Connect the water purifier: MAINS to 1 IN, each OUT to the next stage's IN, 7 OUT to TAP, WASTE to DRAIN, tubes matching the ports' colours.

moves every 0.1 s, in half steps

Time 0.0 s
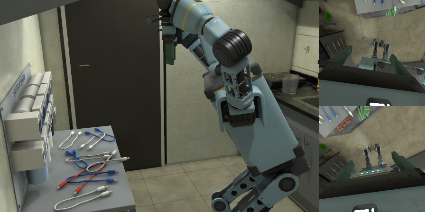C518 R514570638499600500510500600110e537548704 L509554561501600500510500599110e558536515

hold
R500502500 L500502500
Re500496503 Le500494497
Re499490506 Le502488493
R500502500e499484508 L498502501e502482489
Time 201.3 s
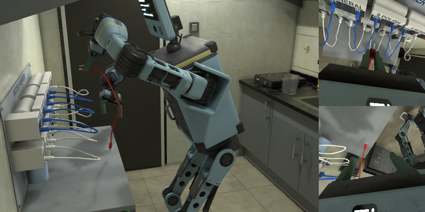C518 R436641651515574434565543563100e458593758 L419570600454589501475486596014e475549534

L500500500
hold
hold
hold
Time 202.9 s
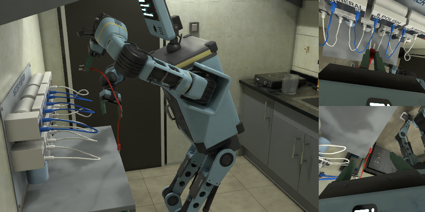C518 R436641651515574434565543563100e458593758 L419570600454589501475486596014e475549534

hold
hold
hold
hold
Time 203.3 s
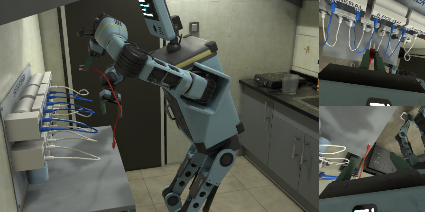C518 R436641651515574434565543563100e458593758 L419570600454589501475486596014e475549534

hold
hold
hold
hold
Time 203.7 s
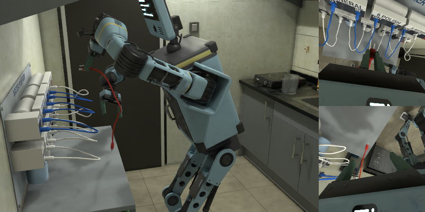C518 R436641651515574434565543563100e458593758 L419570600454589501475486596014e475549534

hold
hold
hold
hold
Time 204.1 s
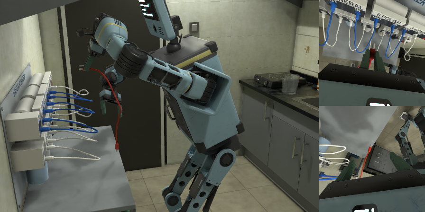C518 R436641651515574434565543563100e458593758 L419570600454589501475486596014e475549534

hold
hold
hold
B500498500
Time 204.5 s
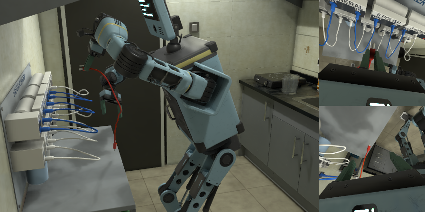C518 R436641651515574434565543563100e458593758 L419570600454589501475486596014e475549534

B500495500
B500491500
B500487500
B500483500
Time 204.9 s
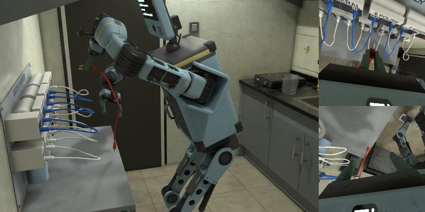C518 R435641655515574434565543563100e457593761 L418570604454589501475486596014e474549538

B500479500
B500476500
B500473500
B500470500
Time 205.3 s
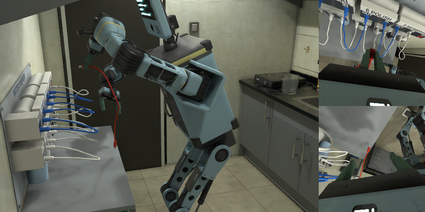C518 R432641665515574434565543563100e454593771 L415570615454589501475486596014e471549548

B499467500
B499466500
B500464500
B500463499
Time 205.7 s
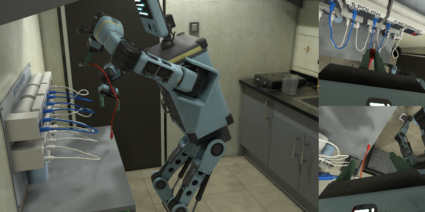C518 R429641680515574434565543563100e451593786 L411570630454589501475486596014e467549562

B500462499
B500462500
B500462500
B500462500
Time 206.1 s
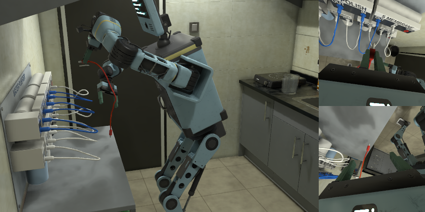C518 R424641697515574434565543562100e447593802 L407570646454589501476486596014e463549578

B500464500
B500466500
B500468500
B500470500
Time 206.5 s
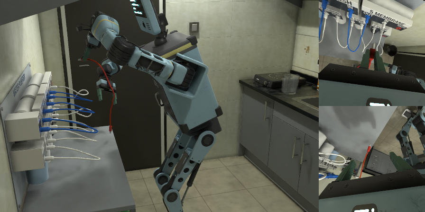C518 R420641711515574434565543563100e443593817 L403570660454589501475486596014e459549593

B499472500
B499476500
B500479500
B500483500
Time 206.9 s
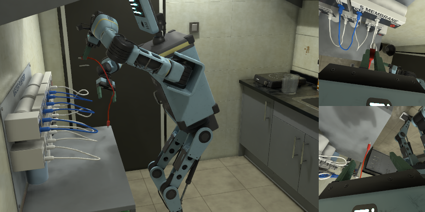C518 R418641721515574434565543562100e440593827 L401570671454589501475487596014e457549604

B500487500
B500491500
B500494500
hold
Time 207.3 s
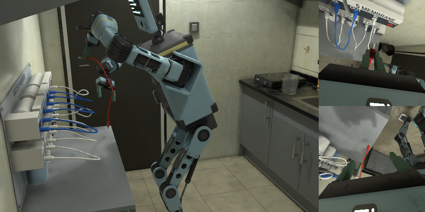C518 R417641725515574434565543562100e439593832 L400570674454589501475487596014e455549608

hold
hold
hold
hold
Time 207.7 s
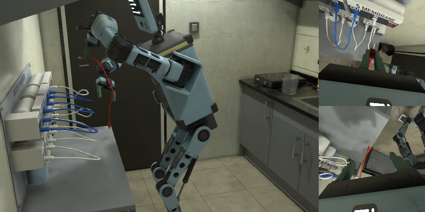C518 R417641724515574434565543563100e439593832 L400570674454589501475486596014e456549608

hold
hold
hold
hold
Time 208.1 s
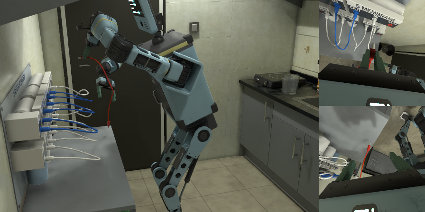C518 R417641724515574434565543563100e439593832 L400570674454589501475486596014e455549608

hold
hold
hold
R492496499500502497500 L500510500
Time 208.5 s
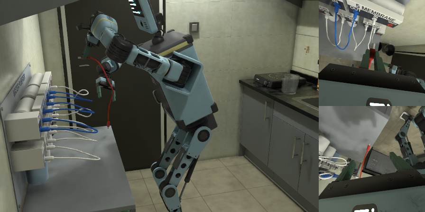C518 R417641725515574434565543562100e439593832 L400570674454589501476486596014e455549608

R479492496498502494500 L498524501
R467490492496506485500 L494536505
R460496490495512476500 L488546511502500499500
R457510492491516464500 L484558515
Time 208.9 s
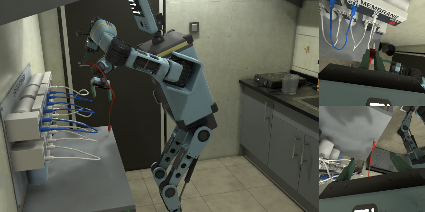C518 R410640723521569431575535557100e436594829 L398579675455589501475486596014e454553608

R458530494488520457500 L480566517
R468552497486524451500 L480566517
R479568498484524452500e497526492 L484560515e488524507
R491570502484520459500e503546488 L490552510
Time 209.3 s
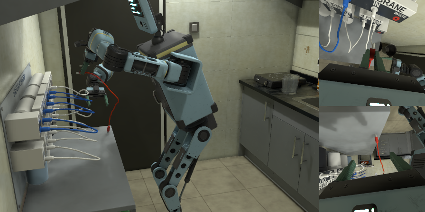C518 R403652722530551420591510540100e433601825 L394593679455589501475486596014e450560609

R497562502487516470500e510552490 L498542504
R501548502491510482500 L500528500
R498528501496506491500 L502520499
R498512501 L500508500
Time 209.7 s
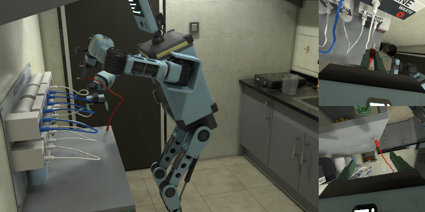C518 R403661723531543415594500534100e435609823 L394599679455589501475486596014e450563608

L500502500
R502500499500500500500
hold
hold
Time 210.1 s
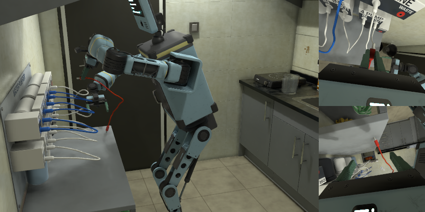C518 R403661723531543415594500534100e435610823 L394599679455589501475486596014e450563608

R504502492504492502460
R510506483508484504460
R519512466515470506460
R527520452520456510461
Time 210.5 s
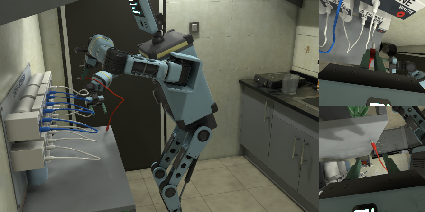C518 R407663717542550425587500549055e430610818 L394599679455589501475486596014e450563608

R531522442525444516500
R533524438526440521500e428490391
R533526438524440522500e436486385
R532530443521446522500
